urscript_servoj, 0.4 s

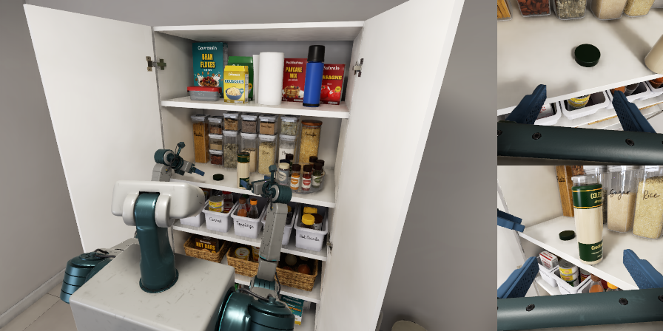R joints 51 -11 105 -146 81 -19, 715 -32 1438, 72 68 -13, 69 -73 0, 110. L joints 63 15 91 -148 100 -8, 773 296 1416, 77 -28 -58, -34 -94 1, 86. Torso joints 885. Camera -310 -303 1903, 90 26 -35, 29 -96 2
servoj([0.8885, -0.1959, 1.8366, -2.5563, 1.4224, -0.3306]) # right
rq_move(0) # right
servoj([1.1005, 0.2695, 1.5864, -2.5830, 1.7459, -0.1372]) # left
rq_move(56) # left
set_torso([0.885])

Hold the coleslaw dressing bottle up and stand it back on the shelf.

servoj([0.9876, -0.3027, 1.6180, -2.7629, 1.3256, -0.3486]) # right
servoj([1.1690, 0.1818, 1.4467, -2.6937, 1.6976, -0.1844]) # left
